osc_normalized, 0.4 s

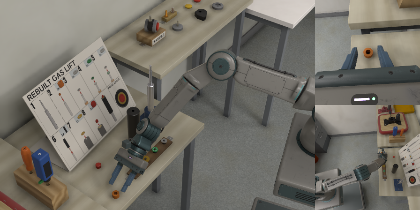R 685 337 48, 21 77 -61, 97 -25 2, 45. Camera 167 1239 1355, 28 -69 -67, -93 -38 0

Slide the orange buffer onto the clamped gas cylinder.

[0.018, 0.064, -0.149, 0.000, 0.000, 0.000, 0.18]
